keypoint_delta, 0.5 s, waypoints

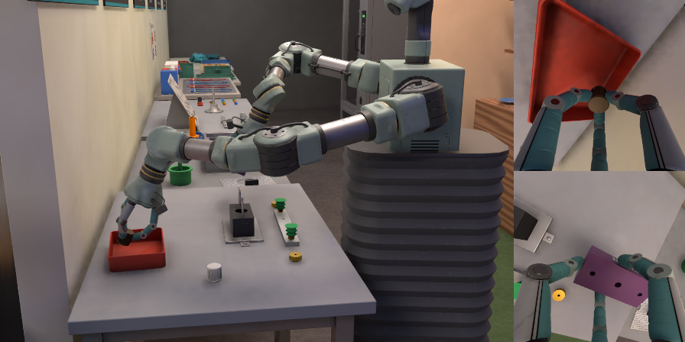R -63 449 1702, -41 91 -2, -11 -2 99, 58, tips 0 -34 146, 34 20 147, -33 20 147. L -319 515 1321, -43 90 0, -36 -17 -92, 24, tips 0 18 145, 17 -10 146, -19 -11 146. Base. Camera 579, 0 27 96, 100 1 0

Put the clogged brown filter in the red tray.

R500500500499499515502499486t500509498i479492494m520494494 L500526500497498494502500506t500504500i503498500m498499500 B500500500
